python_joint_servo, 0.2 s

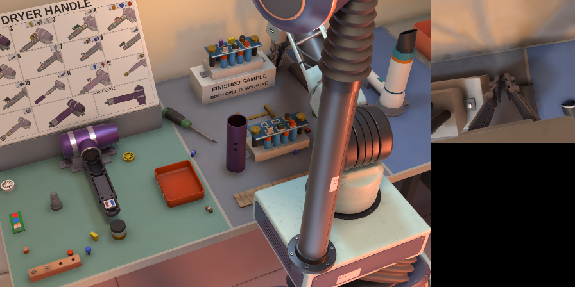R joints 4 69 -32 62 49 47 -52, 708 -211 31, 27 1 -96, 11 -99 2, 10. Torso joints 346. Base. Camera -633 562 1125, 67 -29 -68, -39 -92 0
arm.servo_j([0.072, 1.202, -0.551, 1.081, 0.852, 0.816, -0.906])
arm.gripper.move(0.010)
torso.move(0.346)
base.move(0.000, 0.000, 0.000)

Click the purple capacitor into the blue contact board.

arm.servo_j([0.067, 1.180, -0.557, 1.090, 0.843, 0.829, -0.902])
arm.gripper.move(0.000)
